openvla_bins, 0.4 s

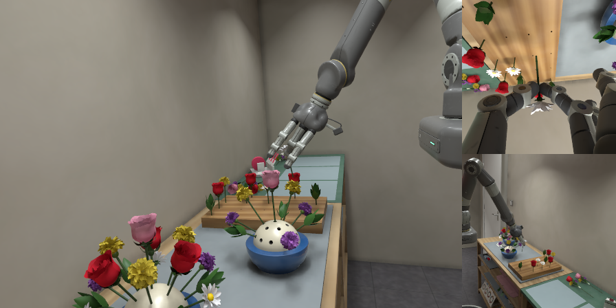R 190 1 1028, -43 85 32, -47 9 -88, 0, tips 0 -12 175, 30 95 176, 0 9 177, -30 95 176. Base. Camera 426, -9 -98 -16

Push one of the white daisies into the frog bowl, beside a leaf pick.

129 117 118 131 144 121 0 128 128 128 128 128 128 128 128 128 128 128 128 128 128 128
